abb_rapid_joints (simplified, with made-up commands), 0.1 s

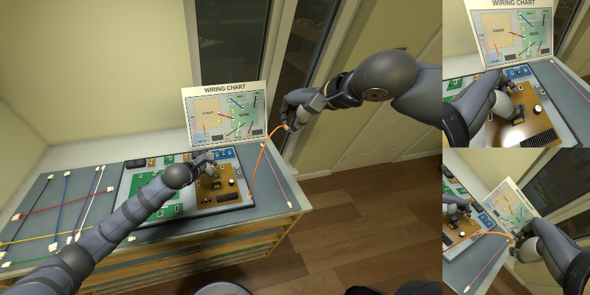R joints 105 71 -84 129 76 -71 40, 475 -235 337, 14 -3 -99, 93 36 12, 4, tips 16 34 124, 15 61 125, 6 45 63, -10 43 56, -22 41 51. L joints 32 21 -52 110 19 -66 78, 518 -38 99, 4 -59 -81, -100 -8 0, 18, tips 15 -24 124, 15 -69 125, 6 -44 74, -10 -40 66, -21 -39 60. Torso joints 792. Base. Camera 130 -9 626, 70 -8 -71, -11 -99 0
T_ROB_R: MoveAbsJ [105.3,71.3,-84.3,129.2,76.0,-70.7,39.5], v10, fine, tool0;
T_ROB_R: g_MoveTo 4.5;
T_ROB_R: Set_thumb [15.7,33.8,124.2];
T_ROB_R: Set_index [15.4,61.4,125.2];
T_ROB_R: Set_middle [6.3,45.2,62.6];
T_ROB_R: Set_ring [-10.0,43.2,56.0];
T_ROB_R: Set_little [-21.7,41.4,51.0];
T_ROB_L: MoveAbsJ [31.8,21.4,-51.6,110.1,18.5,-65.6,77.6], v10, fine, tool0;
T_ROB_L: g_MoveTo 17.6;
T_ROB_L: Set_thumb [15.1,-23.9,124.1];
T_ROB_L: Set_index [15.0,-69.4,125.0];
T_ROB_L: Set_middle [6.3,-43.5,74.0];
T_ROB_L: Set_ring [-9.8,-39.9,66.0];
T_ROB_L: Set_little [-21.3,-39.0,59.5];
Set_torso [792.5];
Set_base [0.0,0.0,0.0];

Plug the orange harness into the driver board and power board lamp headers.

T_ROB_R: MoveAbsJ [107.0,65.4,-85.2,125.7,75.8,-76.2,48.5], v300, fine, tool0;
T_ROB_R: g_MoveTo 0.0;
T_ROB_R: Set_thumb [17.0,42.7,121.9];
T_ROB_R: Set_index [16.3,53.4,122.9];
T_ROB_R: Set_middle [6.2,44.9,63.3];
T_ROB_R: Set_ring [-10.3,42.7,56.2];
T_ROB_R: Set_little [-21.3,41.2,51.2];
T_ROB_L: MoveAbsJ [31.8,21.4,-51.6,110.2,18.5,-65.6,77.6], v10, fine, tool0;
T_ROB_L: g_MoveTo 17.4;
T_ROB_L: Set_thumb [15.1,-24.4,123.6];
T_ROB_L: Set_index [14.7,-69.7,125.0];
T_ROB_L: Set_middle [6.2,-43.5,74.1];
T_ROB_L: Set_ring [-9.9,-40.0,65.8];
T_ROB_L: Set_little [-21.1,-39.0,59.7];
